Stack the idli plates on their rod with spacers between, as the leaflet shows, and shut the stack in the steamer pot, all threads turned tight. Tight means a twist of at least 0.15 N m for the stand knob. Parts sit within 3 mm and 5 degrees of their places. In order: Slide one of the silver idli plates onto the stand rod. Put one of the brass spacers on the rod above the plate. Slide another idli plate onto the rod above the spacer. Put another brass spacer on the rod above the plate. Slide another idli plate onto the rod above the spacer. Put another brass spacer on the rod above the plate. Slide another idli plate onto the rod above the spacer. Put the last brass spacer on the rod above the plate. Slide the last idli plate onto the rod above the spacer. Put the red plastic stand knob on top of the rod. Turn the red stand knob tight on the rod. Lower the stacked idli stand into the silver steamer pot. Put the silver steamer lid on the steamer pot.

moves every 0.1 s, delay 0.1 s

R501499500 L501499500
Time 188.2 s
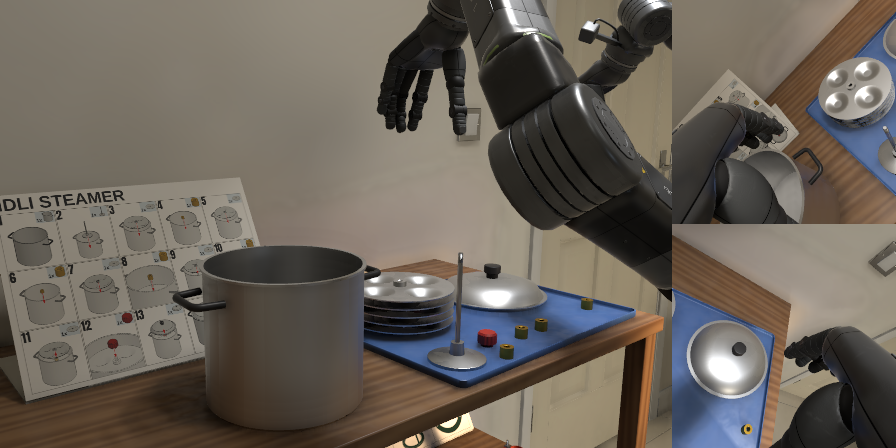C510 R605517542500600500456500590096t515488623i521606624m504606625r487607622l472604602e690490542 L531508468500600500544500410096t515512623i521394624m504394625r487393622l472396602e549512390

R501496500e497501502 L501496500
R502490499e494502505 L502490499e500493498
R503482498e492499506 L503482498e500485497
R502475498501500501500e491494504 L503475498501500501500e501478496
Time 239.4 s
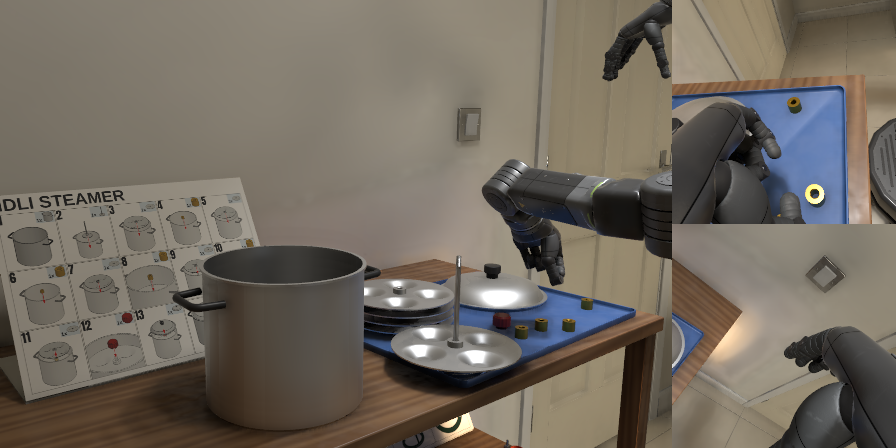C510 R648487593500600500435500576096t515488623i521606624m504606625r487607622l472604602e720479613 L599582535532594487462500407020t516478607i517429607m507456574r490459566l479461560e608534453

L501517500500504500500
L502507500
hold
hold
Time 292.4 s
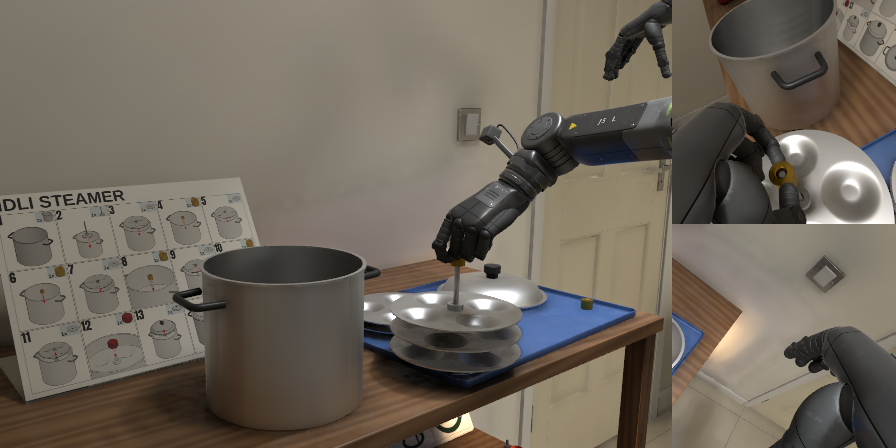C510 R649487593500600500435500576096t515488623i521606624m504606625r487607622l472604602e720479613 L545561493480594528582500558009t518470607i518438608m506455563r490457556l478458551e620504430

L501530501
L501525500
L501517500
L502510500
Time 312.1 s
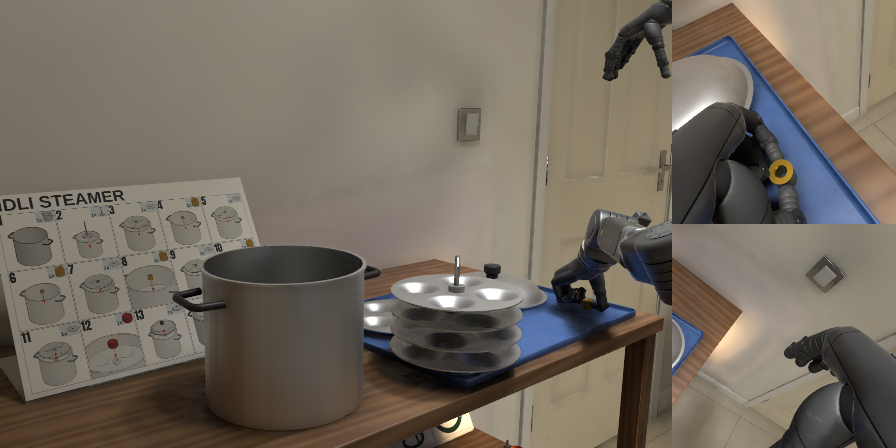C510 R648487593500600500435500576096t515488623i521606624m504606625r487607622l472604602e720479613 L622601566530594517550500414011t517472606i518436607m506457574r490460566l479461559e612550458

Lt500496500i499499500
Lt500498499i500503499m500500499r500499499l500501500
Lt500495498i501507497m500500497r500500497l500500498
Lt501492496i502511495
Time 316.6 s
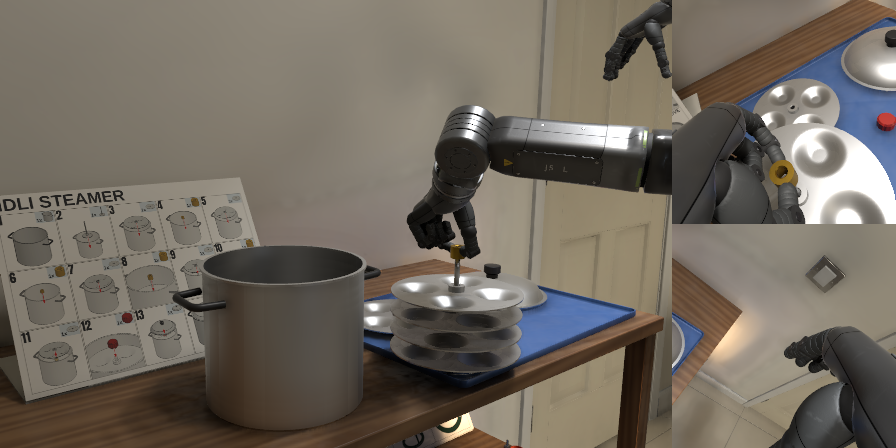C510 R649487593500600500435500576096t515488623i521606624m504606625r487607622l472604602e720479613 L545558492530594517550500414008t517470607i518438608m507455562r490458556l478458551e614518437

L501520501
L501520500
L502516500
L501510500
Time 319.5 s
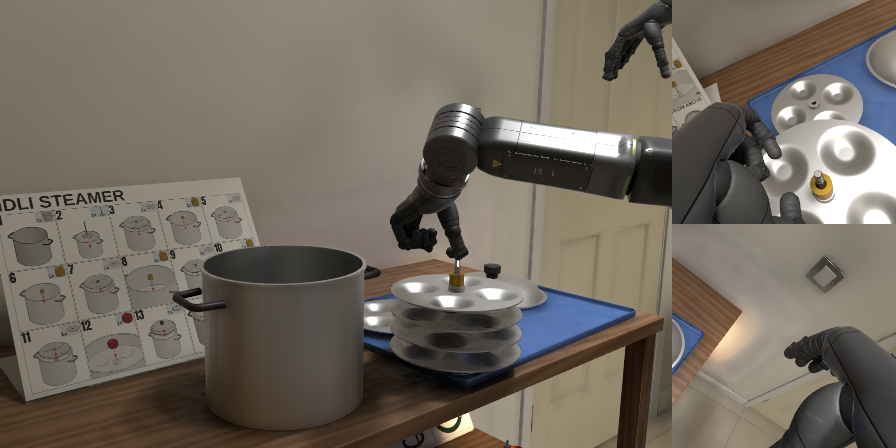C510 R648487593500600500435500576096t515488623i521606624m504606625r487607622l472604602e720479613 L538556491528594520560499420020t516478607i517429608m507457574r490460566l478461559e611521441

L495497546500480501500
L494499548500480500500e495505510
L494499549500480500500
L494500547500479500500
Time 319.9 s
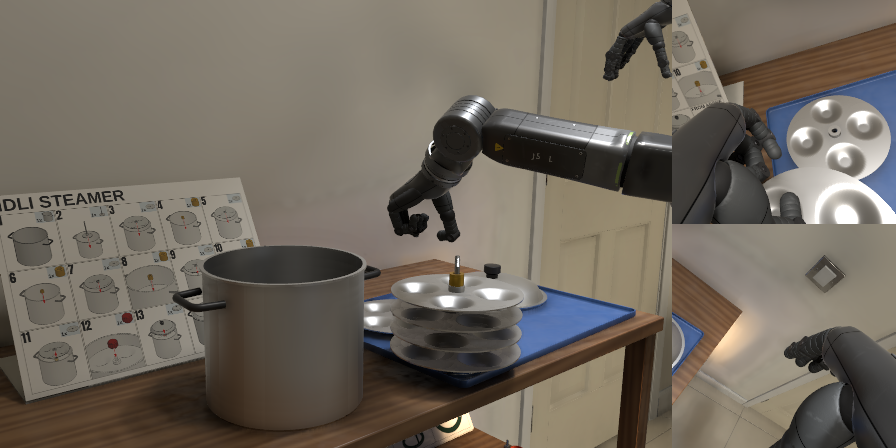C510 R649487593500600500435500576096t515488623i521606624m504606625r487607622l472604602e720479613 L535554507521594526578500438020t516478607i517429608m507457574r490460566l478461559e611521442

L495503545500479501500
L496506541501479501500
L497511536501480501500
L497516531501479500500
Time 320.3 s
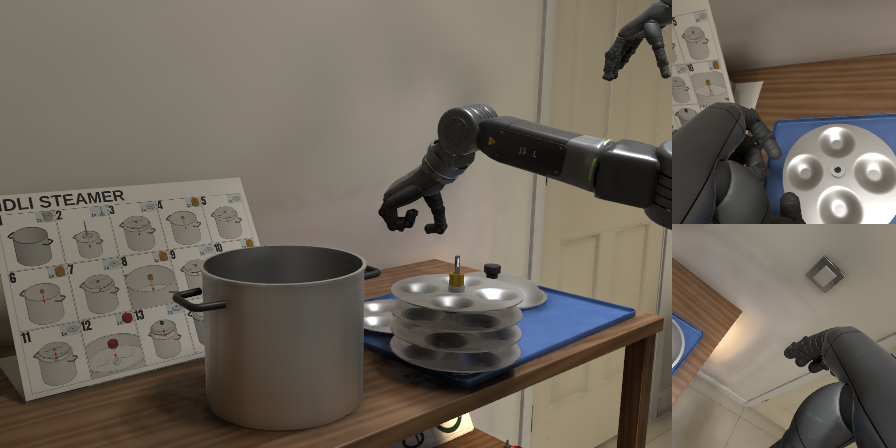C510 R648487593500600500435500576096t515488623i521606624m504606625r487607622l472604602e720479613 L532556525513594531593500462020t516478607i517429608m507457574r490460566l478461559e607525450

L498521526500479500500
L499527520500479500500
L500533515500479500500
L501538509500479500500
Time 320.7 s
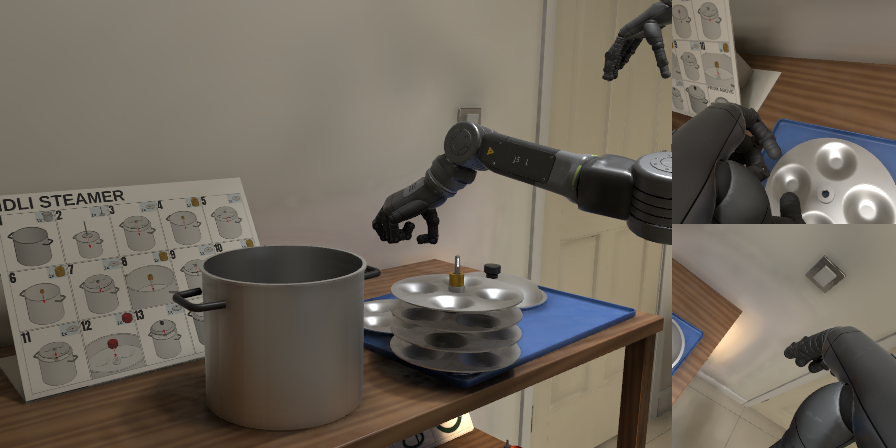C510 R648487593500600500435500576096t515488623i521606624m504606625r487607622l472604602e720479613 L530564536504594534599500489020t516478607i517429608m507457574r490460566l478461559e605530458

L501540505500480500500
L502541502500482500500
L502535500500485501500
L502523500500489501500e500508507
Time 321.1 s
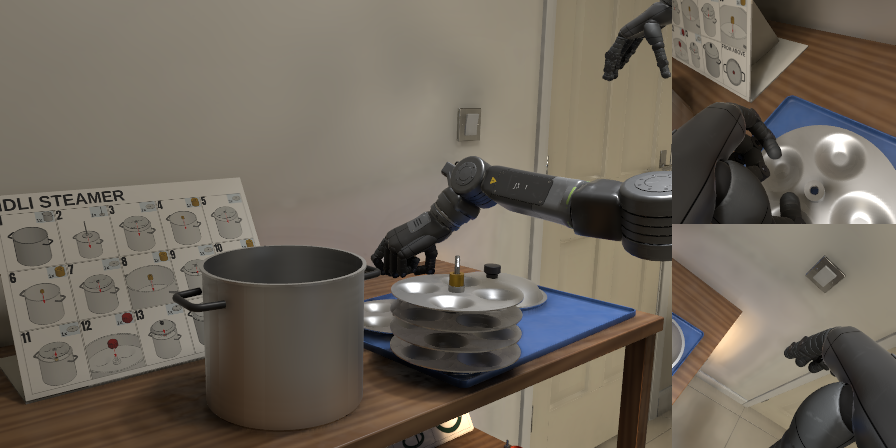C510 R648487593500600500435500576096t515488623i521606624m504606625r487607622l472604602e720479613 L529580538495594534599499516020t516478607i517429608m507457574r490460566l478461559e605537463

L501512500500494500500
L501504500500497500500
hold
hold
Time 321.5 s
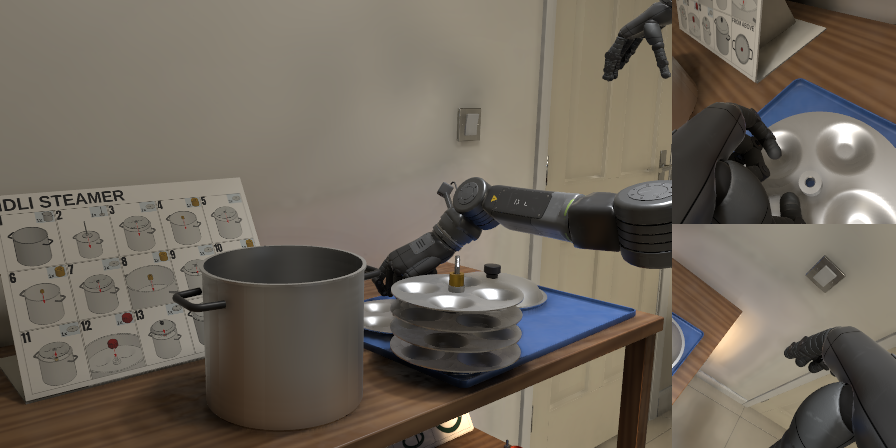C510 R648487593500600500435500576096t515488623i521606624m504606625r487607622l472604602e720479613 L529587538491594533596500526020t516478607i517429608m507457574r490460566l478461559e605539465

hold
L501502502500499500500
L500506505500498500500
L499514509499495500500
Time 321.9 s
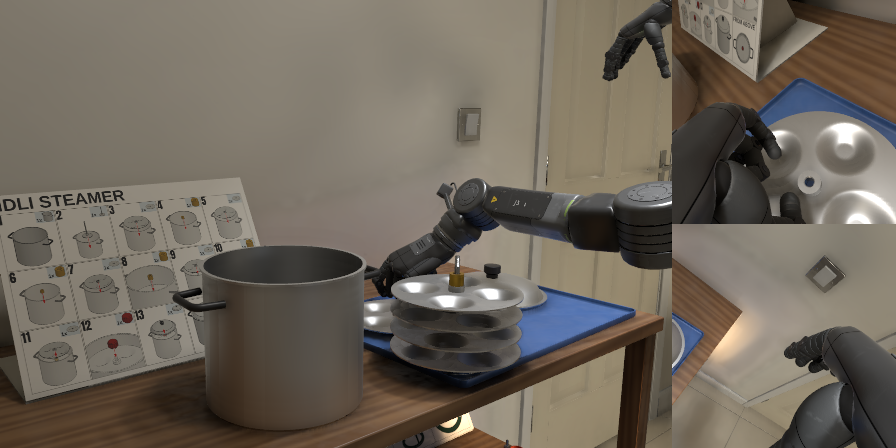C510 R648487593500600500435500576096t515488623i521606624m504606625r487607622l472604602e720479613 L529588539491594533596500527020t516478607i517429608m507457574r490460566l478461559e605540465

L499518511500494500500
L500519510500495500500
L500516506500497501500
L500512503
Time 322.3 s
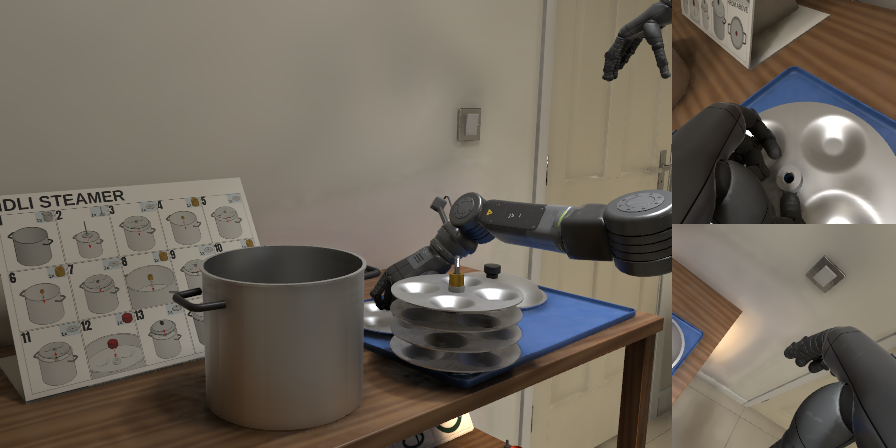C510 R648487593500600500435500576096t515488623i521606624m504606625r487607622l472604602e720479613 L528596543489594532594499534020t516478607i517429608m507457574r490460566l478461559e605544471

L501509501500499500500
hold
Li500499500
hold
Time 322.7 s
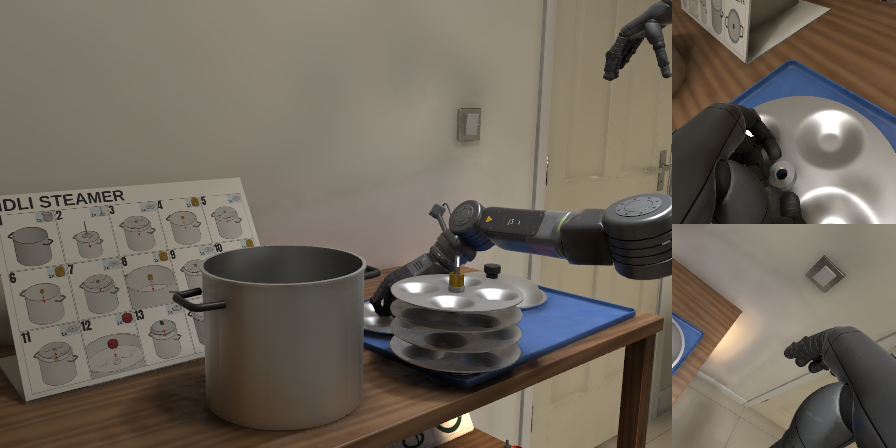C510 R649487593500600500435500576096t515488623i521606624m504606625r487607622l472604602e720479613 L528598543488594532594500535019t517477606i517429608m507457574r490460566l478461559e606545473

Lt500497500i500503500
Lt501492500i501508500
Lt501488500i502511500
Lt500493500i500502499
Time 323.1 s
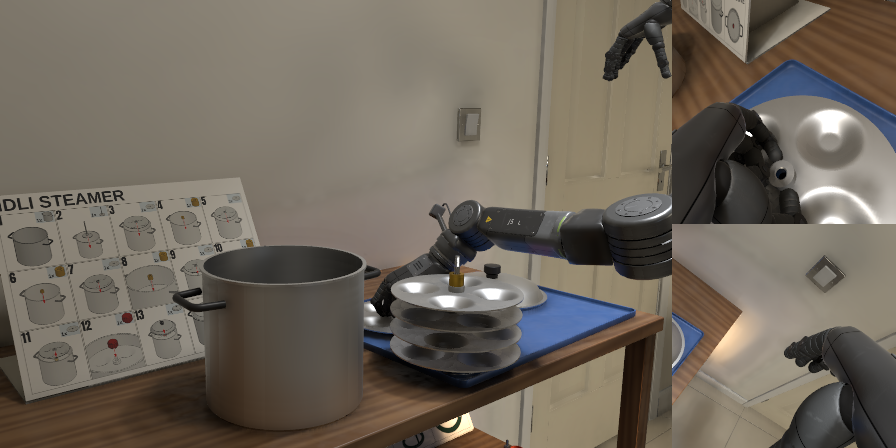C510 R649487593500600500435500576096t515488623i521606624m504606625r487607622l472604602e720479613 L528598543488594532594500535012t518473606i518434607m507457574r490460566l478461559e606546474

Lt500495498i501505497m500500498r500500498l500499498
Lt500490495i502511493m500500497r500500497l501500497
Lt501488494i503514493m500500497l501499497
L501496499t501485494i503516493m500500497r500500497l501499497
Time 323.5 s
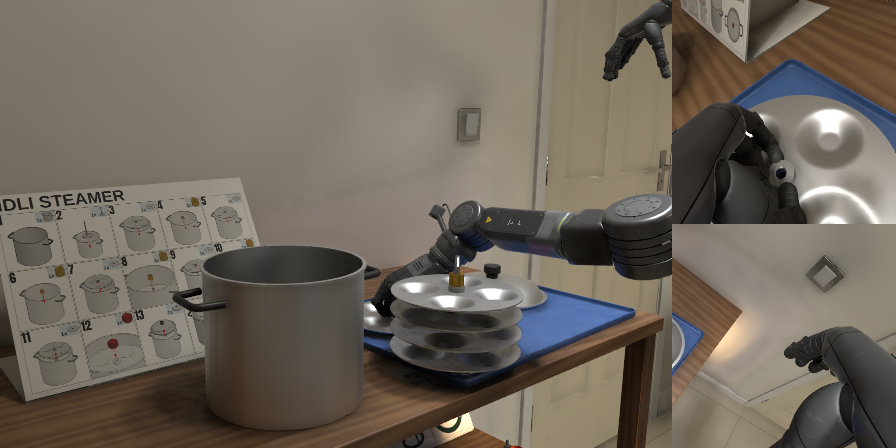C510 R649487593500600500435500576096t515488623i521606624m504606625r487607622l472604602e720479613 L528599543488594532594500535009t518470605i518436607m507457571r490459563l479461557e606546474

L501489500m500500497r500500497
L501478500t500484493i502516492m500500497l500500498
L501467500500501501500t500485493i501515492m500500497r499500497l500500498
L502455499500502501500t501487494i501513493m500500497l500500498
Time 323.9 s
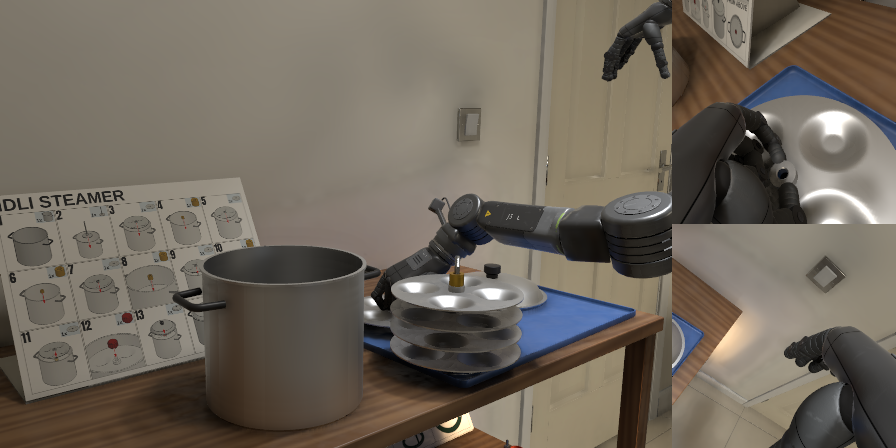C510 R648487593501600500435500576096t515488623i521606624m504606625r487607622l472604602e720479613 L528594543489594532594500535009t518470606i519437608m507457568r491460560l479460554e605545473

L502448500500502500500t501485493i502515492m500500497r500499497l500499498
L501443500500502500500t501483492i503516491m500500497l500499498e494479498
L501443500500503500500m500499498e494478498
L502442497500503500500r500499499l500499499
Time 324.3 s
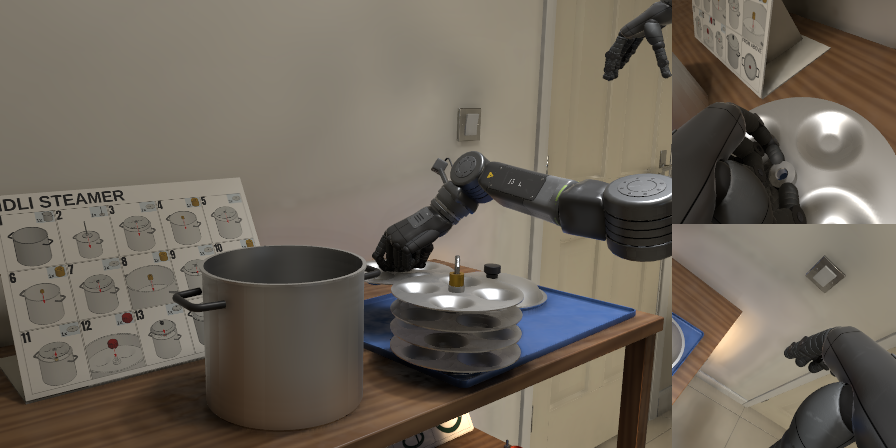C510 R649487593500600500435500576096t515488623i521606624m504606625r487607622l472604602e720479613 L528574543489594532595500532009t518470607i517436608m507457564r490459557l478459552e604538471

L504444492500503500500m500499499
L507448482500503500500
L510455471500504500500r499499499
L514467460500504500500
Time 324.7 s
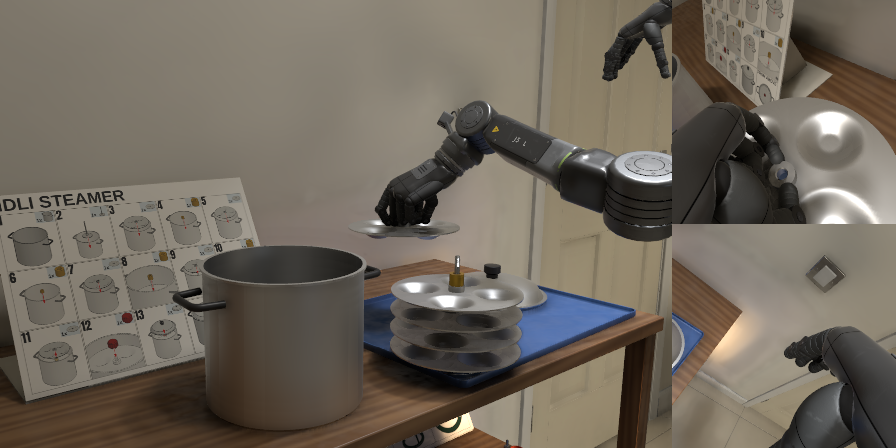C510 R648487593500600500435500576096t515488623i521606624m504606625r487607622l472604602e720479613 L529554539490594533596500528009t518470607i518436608m507455563r490458556l478458551e602531468

L516480453500503500500
L518492449500503499500
L518498447
L518501447500503500500
